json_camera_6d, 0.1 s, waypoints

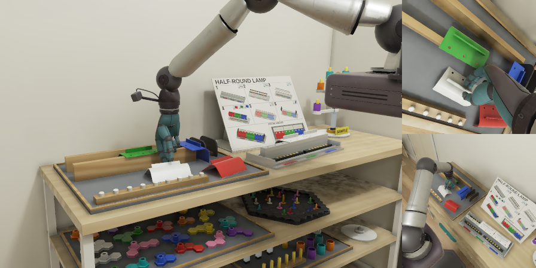R -95 73 1108, 26 90 -35, -36 42 83, 15, tips 15 32 124, 23 62 126, 7 62 125, -10 40 66, -21 39 59. Base. Camera 369, 1 -98 -22
{"arm": {"position": [-0.095, 0.073, 1.108], "rotation": [-0.894, 0.092, -0.439, -0.364, 0.424, 0.830], "gripper": 0.015, "thumb": [0.015, 0.032, 0.124], "index": [0.023, 0.062, 0.126], "middle": [0.007, 0.062, 0.125], "ring": [-0.010, 0.040, 0.066], "little": [-0.021, 0.039, 0.059]}, "base": [0.000, 0.000, 0.000]}

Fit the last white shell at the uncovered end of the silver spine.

{"arm": {"position": [-0.093, 0.082, 1.106], "rotation": [-0.888, 0.089, -0.451, -0.377, 0.419, 0.826], "gripper": 0.015, "thumb": [0.015, 0.031, 0.125], "index": [0.023, 0.062, 0.126], "middle": [0.007, 0.062, 0.125], "ring": [-0.010, 0.040, 0.066], "little": [-0.021, 0.039, 0.060]}, "base": [0.000, 0.000, 0.000]}
